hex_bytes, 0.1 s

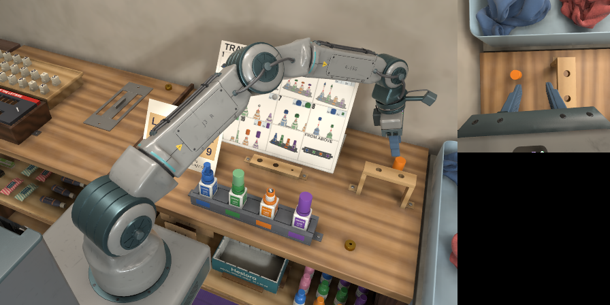R 444 704 783, 32 94 -12, -35 0 -94, 46. Base. Camera 832, 0 68 73, 100 0 0

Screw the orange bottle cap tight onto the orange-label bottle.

83C7728F18A983467794B800800800
